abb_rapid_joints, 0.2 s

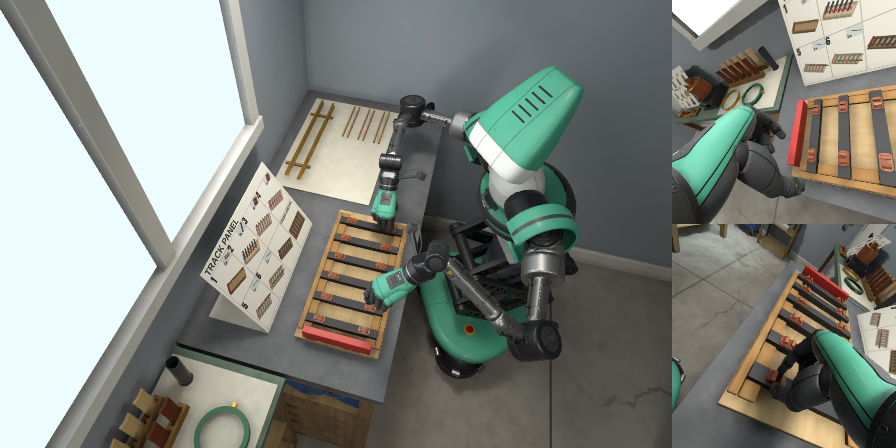R joints 90 50 -73 120 89 -60 5, 447 -16 851, -11 9 -99, 42 91 4, 7, tips 17 31 124, 17 60 125, 7 46 63, -10 43 56, -22 41 51. L joints 87 68 -41 111 68 -93 43, 554 315 1003, 3 -5 -100, -99 -15 -2, 42, tips 15 -5 125, 15 -81 126, 6 -44 74, -10 -40 66, -21 -39 60. Torso joints 135. Base. Camera 743 841 2046, -8 -60 -80, -99 13 0
T_ROB_R: MoveAbsJ [90.3,49.9,-73.2,120.4,88.6,-59.5,5.1], vmax, fine, tool0;
T_ROB_R: g_MoveTo 6.9;
T_ROB_R: Set_thumb [16.9,30.7,124.1];
T_ROB_R: Set_index [16.5,59.7,125.0];
T_ROB_R: Set_middle [6.6,45.6,62.7];
T_ROB_R: Set_ring [-10.1,43.2,56.3];
T_ROB_R: Set_little [-22.3,41.3,51.3];
T_ROB_L: MoveAbsJ [87.1,67.9,-40.6,111.1,68.3,-93.2,42.8], vmax, fine, tool0;
T_ROB_L: g_MoveTo 42.3;
T_ROB_L: Set_thumb [15.3,-5.3,124.7];
T_ROB_L: Set_index [15.0,-81.4,125.6];
T_ROB_L: Set_middle [5.9,-43.7,74.2];
T_ROB_L: Set_ring [-9.7,-40.2,66.1];
T_ROB_L: Set_little [-20.9,-38.7,60.0];
Set_torso [134.6];
Set_base [0.0,0.0,0.0];

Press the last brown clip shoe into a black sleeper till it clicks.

T_ROB_R: MoveAbsJ [90.9,49.9,-72.7,120.4,89.3,-60.0,5.1], vmax, fine, tool0;
T_ROB_R: g_MoveTo 19.1;
T_ROB_R: Set_thumb [15.9,22.1,124.1];
T_ROB_R: Set_index [15.5,70.2,125.0];
T_ROB_R: Set_middle [6.6,44.1,65.7];
T_ROB_R: Set_ring [-10.1,41.7,59.3];
T_ROB_R: Set_little [-21.8,40.3,54.2];
T_ROB_L: MoveAbsJ [88.5,58.7,-46.2,109.3,61.9,-91.0,48.6], vmax, fine, tool0;
T_ROB_L: g_MoveTo 28.5;
T_ROB_L: Set_thumb [15.3,-15.9,124.7];
T_ROB_L: Set_index [15.0,-74.2,125.6];
T_ROB_L: Set_middle [5.7,-43.8,74.1];
T_ROB_L: Set_ring [-9.5,-40.3,66.0];
T_ROB_L: Set_little [-20.6,-38.7,60.6];
Set_base [-0.1,-0.3,0.0];
